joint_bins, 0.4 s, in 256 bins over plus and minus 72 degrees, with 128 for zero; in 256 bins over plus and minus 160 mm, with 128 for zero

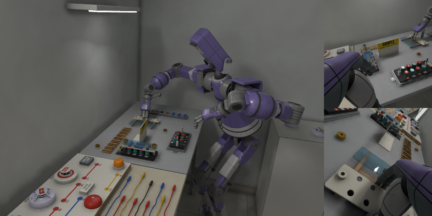R joints 109 89 -104 106 114 -41 -52, 415 -359 840, -1 0 -100, 62 78 -1, 53, tips 15 12 124, 24 81 126, 7 81 125, -10 40 64. L joints 116 96 -73 115 129 -74 -13, 361 297 1062, -27 -32 -91, -76 65 0, 96, tips 15 12 123, 21 -106 124, 4 -106 125, -13 -107 122. Torso joints 397. Base. Camera 1111 1274 1582, -42 -84 -35, -90 43 5

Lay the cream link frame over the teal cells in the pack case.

131 129 133 133 126 121 132 72 128 131 128 128 123 128 128 124 128 128 128 124 128 128 128 128 128 128 128 255 128 128 128 128 128 128 128 128 128 128 128 128 128 128 128 128
